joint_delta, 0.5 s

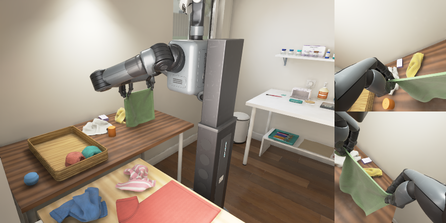R joints 10 15 -27 127 2 -95 29, 503 -117 993, -1 0 -100, 99 11 -1, 0, tips 15 35 125, 24 50 125, 6 52 125, -13 47 121. L joints 51 50 -70 125 26 -96 101, 517 84 979, 1 0 -100, -94 -34 -1, 0, tips 18 -43 121, 25 -58 125, 6 -56 123, -13 -52 121. Torso joints 722. Base. Camera -560 910 1378, 61 -70 -36, -75 -66 2

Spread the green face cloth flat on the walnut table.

R430527499529508555471500t504525491i499487494m500493496r500500500 L489459467493473450576500t500488495i499511496m500503499r500499500 T501 B500500500
